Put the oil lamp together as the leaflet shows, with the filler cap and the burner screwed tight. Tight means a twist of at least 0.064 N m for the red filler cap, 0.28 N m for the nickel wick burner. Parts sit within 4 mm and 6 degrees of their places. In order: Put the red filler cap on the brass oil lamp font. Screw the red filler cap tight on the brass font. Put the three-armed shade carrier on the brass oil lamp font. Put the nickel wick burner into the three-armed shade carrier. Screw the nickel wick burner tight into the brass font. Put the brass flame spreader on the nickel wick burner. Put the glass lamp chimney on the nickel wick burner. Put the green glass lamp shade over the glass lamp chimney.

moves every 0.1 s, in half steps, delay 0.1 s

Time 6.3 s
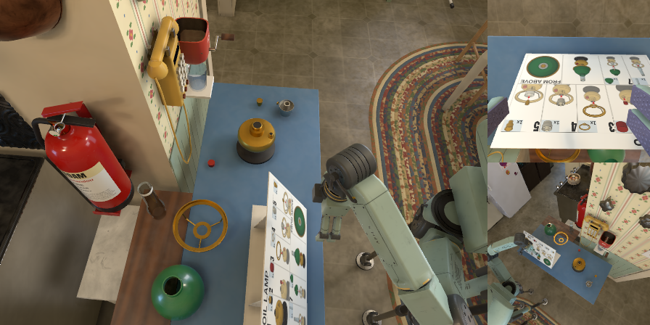C560 R551701329500600500492500400120e599683265

hold
R500494500
R500484500e500484500
R500474500e500472500
R500476500e500472498
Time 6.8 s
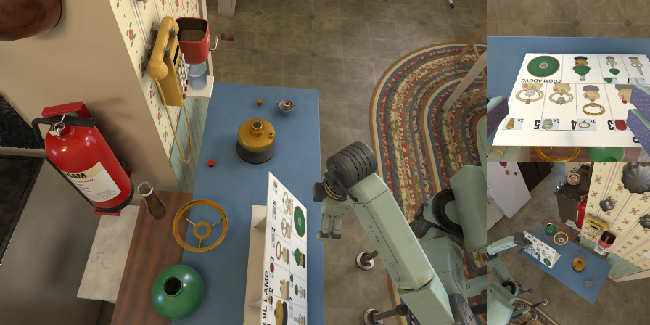C560 R551698329500600500492500400120e599680266

R500488500
hold
hold
hold
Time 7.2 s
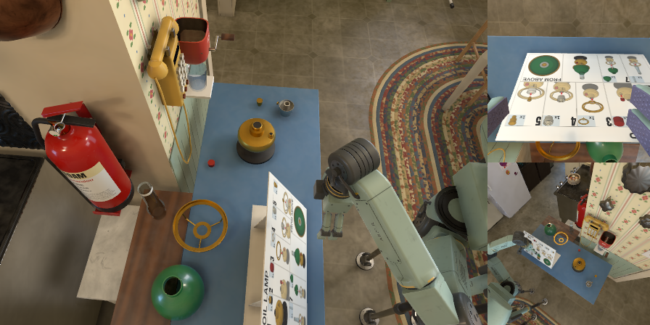C560 R551697329500600500492500400120e599679265

hold
B500500499
B502496493
B505490481
B508483466
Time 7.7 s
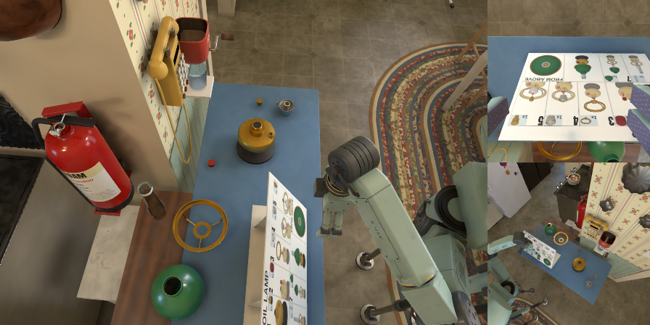C560 R551696333500600500490500401120e597679269

B511476452
B514471441
B516467435
B516464430
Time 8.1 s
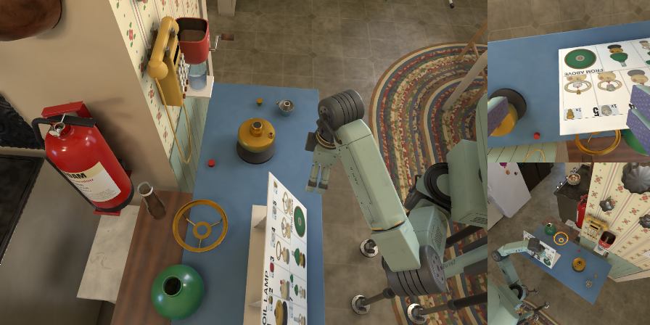C560 R550697369500600500474500404120e585679298

B516463427
B516464428
B516466431
B514469438
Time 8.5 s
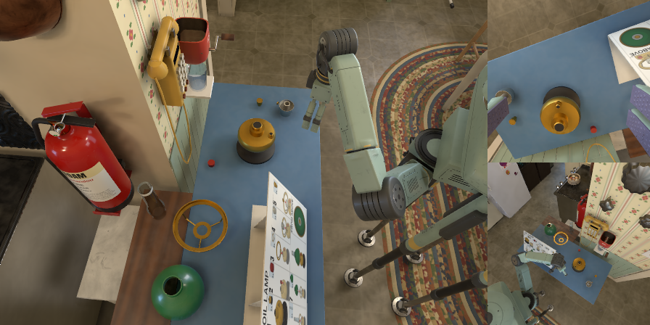C560 R557697415500600500454500411120e577679338

B512473446
B510479458
B507486471
B503493485
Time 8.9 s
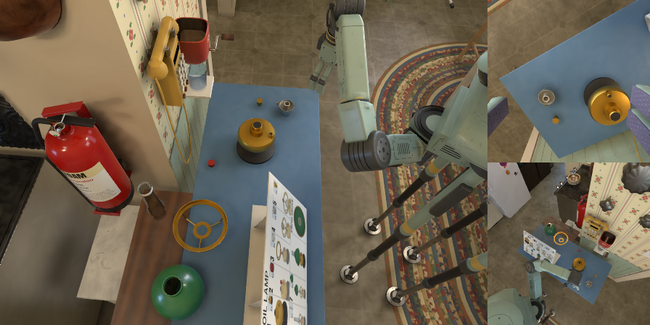C560 R566697442500600500443500418120e576678363

hold
hold
hold
hold
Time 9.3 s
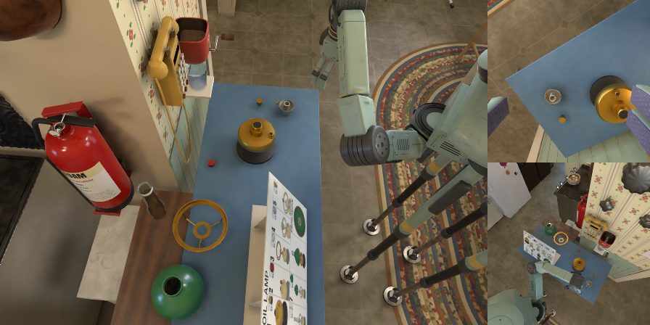C560 R567696442500600500442500418120e576679364

hold
hold
R481512493504492499460
R462526483507484497460
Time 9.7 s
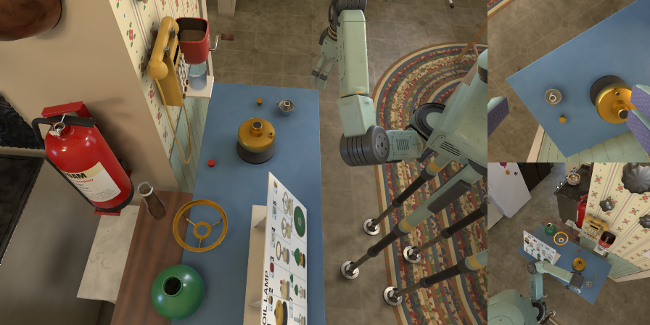C560 R566697442500600501444501417119e576680363

R440540473511474496460
R424548469513468496460
R416550467511466498460e502538462
R414552467509464497460e503532468
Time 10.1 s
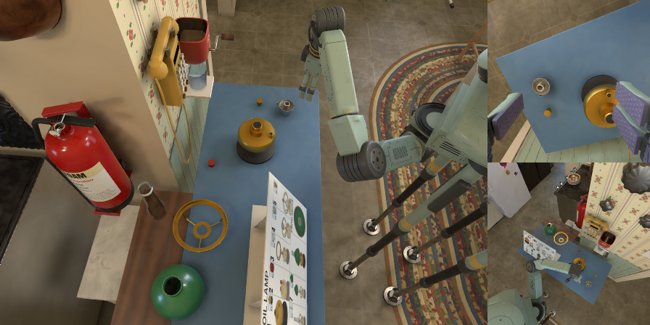C560 R551707436502600509463509408087e575688355

R412552467507462497460
R410550468504462499464
R408550468500460500500
R408550470498458502500
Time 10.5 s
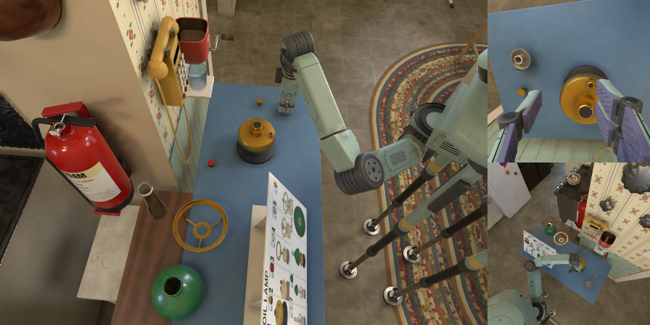C560 R532717430502599513490513401051e574694352

R409550474495458503500
R407550474493456503500
R407550476491456505500
R406552478491456507500
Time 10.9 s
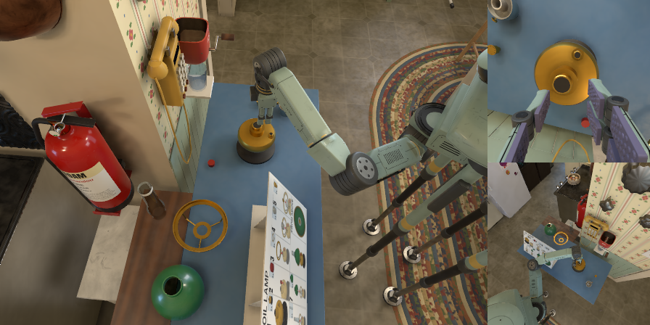C560 R513728424498600508521509403042e571696355

R410554479491458507500
R412556481491460507500
R414560483491462507500
R415564486488462508500
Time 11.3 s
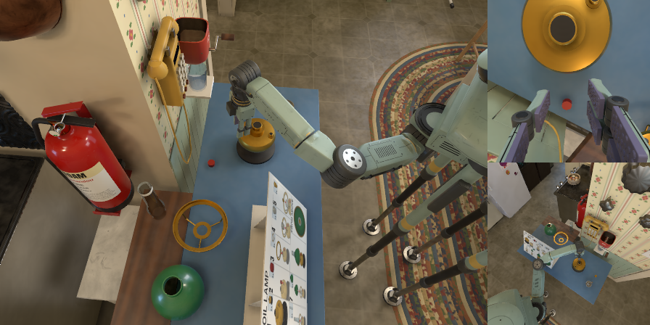C560 R496739420494600501545504411042e567699361

R419570486488460508500
R423572487488460510500
R435572487490462510500
R447568489490464510500
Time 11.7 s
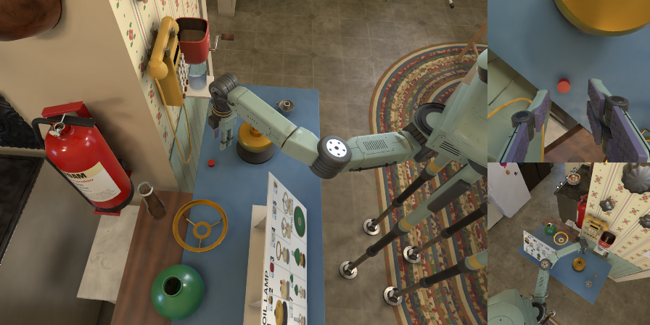C560 R478755417490599490570500429042e560706373

R465558490490468509500
R479544494493476507500
R490522496495486503500
hold
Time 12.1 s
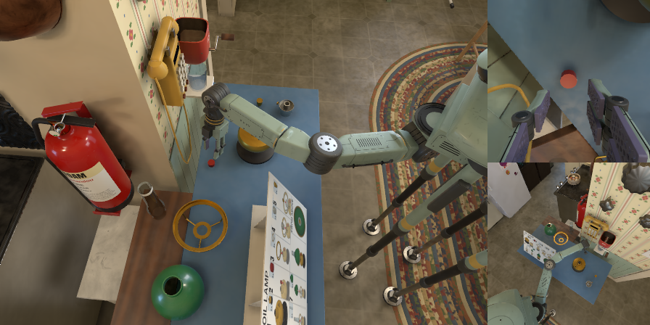C560 R473765415489598483582500442042e557710377

hold
hold
R500500502
R500504500
R498520498
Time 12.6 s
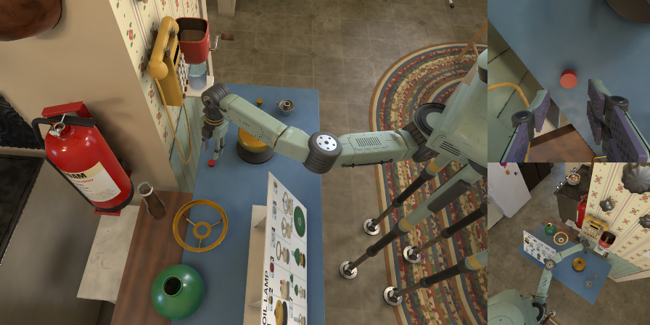C560 R473765415488598483582500443042e557710378

R495540493
R493556491
R494562489
R495554491
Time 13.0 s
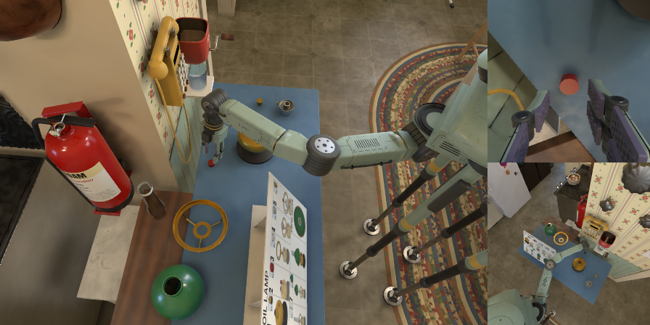C560 R472772414489598483582499443042e557714378

R497542493
R496522497
hold
hold
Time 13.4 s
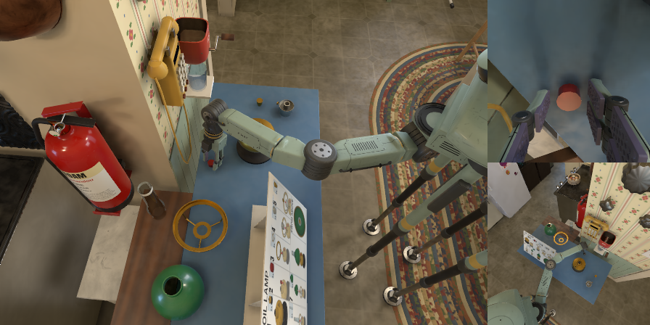C560 R471781413489598483582500443042e556718377

R500498500500500500473
hold
hold
hold
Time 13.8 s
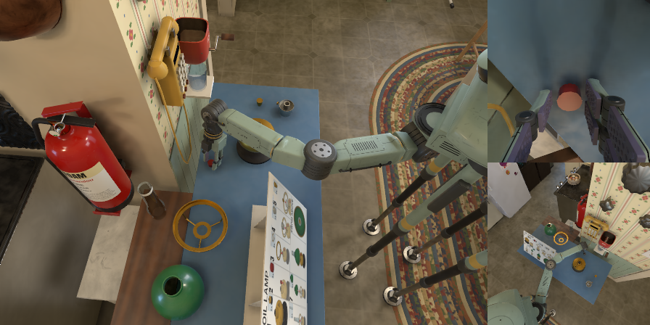C560 R471781413489598483582500443030e556718377

hold
hold
hold
hold
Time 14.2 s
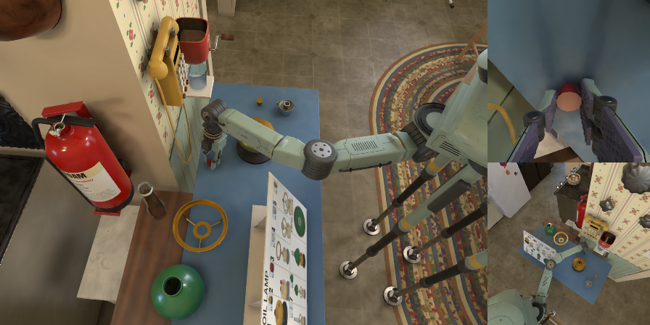C560 R471781413489598483582500443026e556718377

hold
hold
R500478500
R502452500500498502500
R504426501503488505500
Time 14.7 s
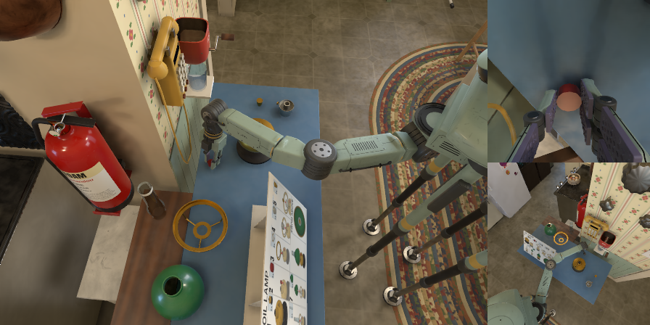C560 R471778413488598483582500443026e557716377

R508414501505474505500
R522406504509458508500
R537408506510448510500
R553416509511442508500
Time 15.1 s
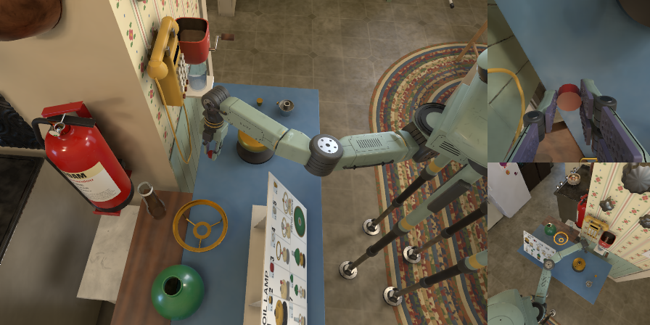C560 R475760413487598484593507463026e560706373

R563422513511440504500
R571432514512440502500
R577438515511438498500
R580446518509436495500
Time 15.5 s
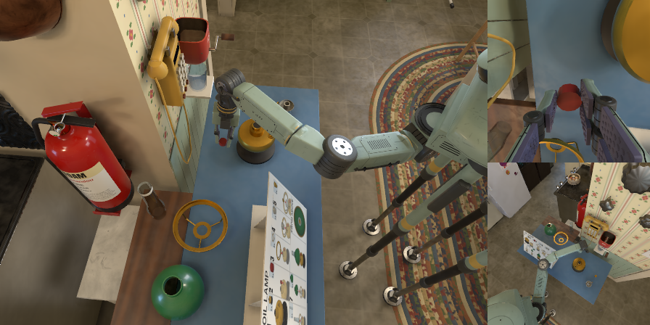C560 R488744416489599487599512506026e565697366

R578456519508438491500
R578466519506440491500
R579474522506438489500
R577486523504438489500
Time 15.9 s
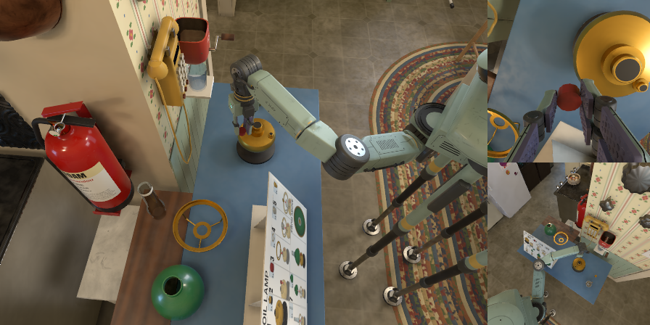C560 R505735419498599489587507549026e569691363

R573496523500438486500
R569506524498438486500
R563510523498440487500
R550512519498442487500
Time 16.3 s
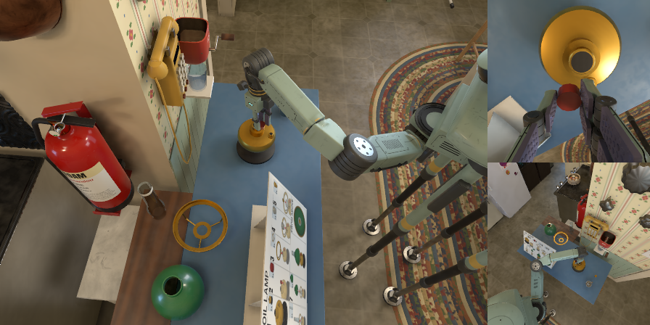C560 R520735424511599491557501582026e572688361

R534512512498446487500
R517516507497460491500
R506518503499478496500
R502512502
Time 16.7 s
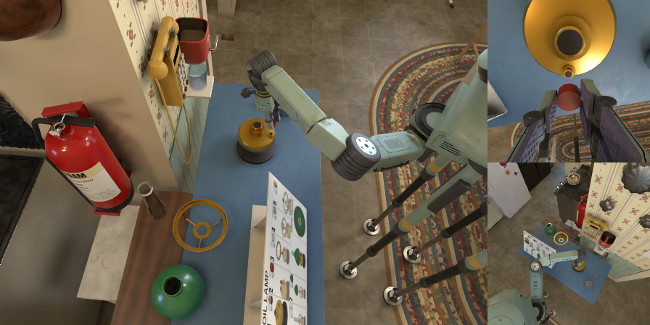C560 R526738426520598494527500596026e572687361

R500504500500498500500
R500500500
hold
R500502500
R498514498
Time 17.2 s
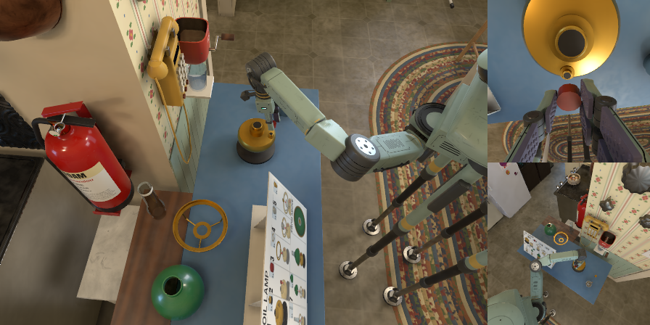C560 R526739427520598495525500597026e572687361

R499528496
R499538496
R498542498
R500536500
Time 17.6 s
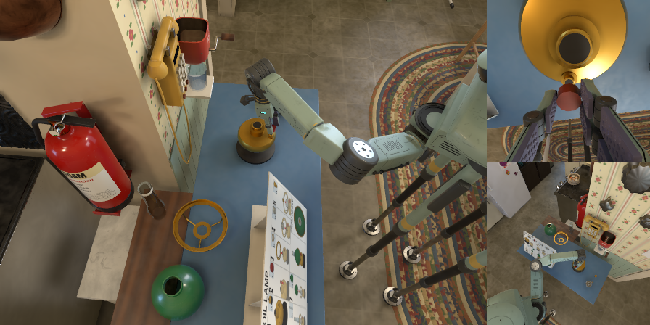C560 R526746426520598495525500597026e571691359

R500528500
R500520500
R500514500
R500508500
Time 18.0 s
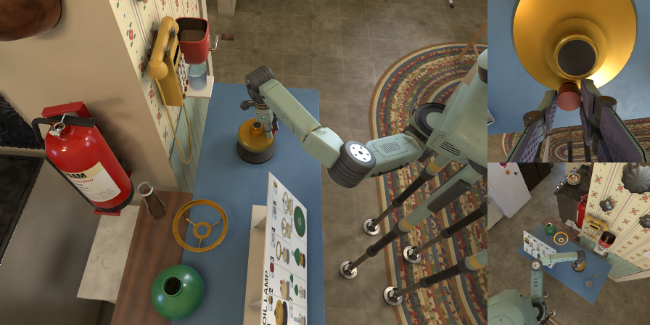C560 R526751426520598495525500597026e571693359

hold
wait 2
R500500500500500500510
R500500500500500500508
hold
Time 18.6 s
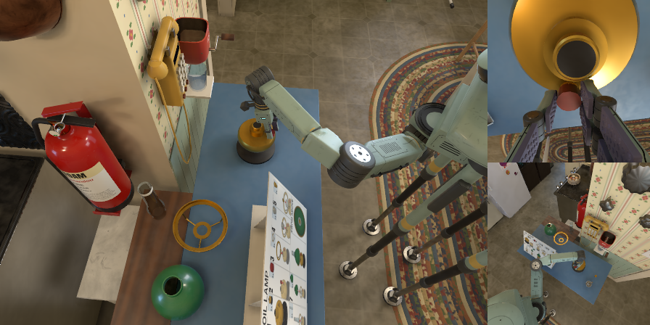C560 R526751426520598495525500597026e571693359

hold
hold
R500502500499494504500
R500502500501486508500
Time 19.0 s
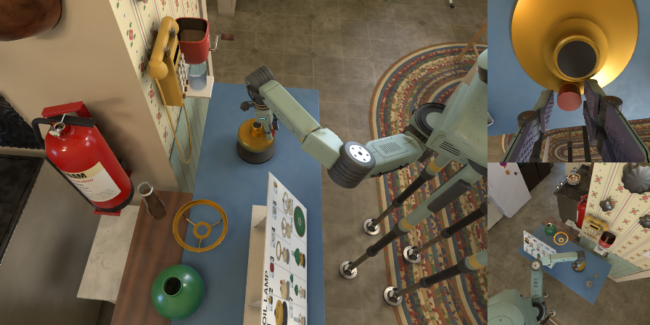C560 R526751426520598495525500597034e571693358

R502502500502480514500e516496476
R502502498503476519500e516510468
R502504498503474519500e512522467
R502504498501474518500e509524471
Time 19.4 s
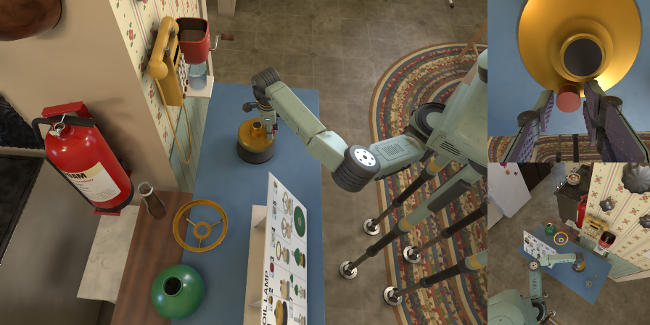C560 R526751426511599498513501599034e573693355

R502502500502480514500
R502500502502486511500
R500500500501492504500
hold
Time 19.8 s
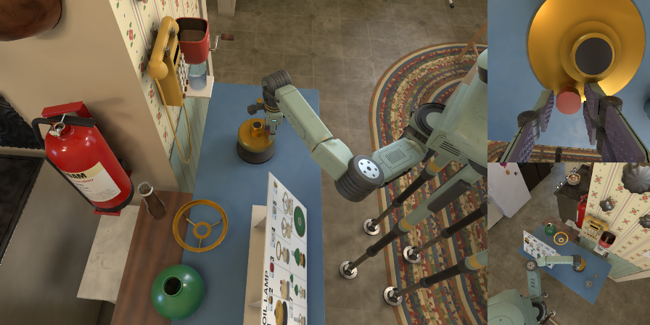C560 R527752426500600500497500600034e575695350

hold
R500500500500500500481
hold
hold
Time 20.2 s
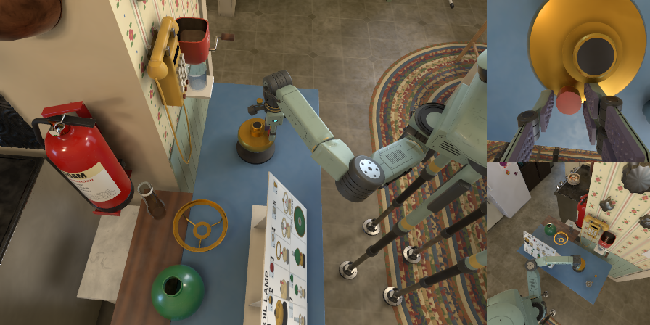C560 R527752426500600500496500600034e575695350

hold
hold
hold
R500500500500508500490
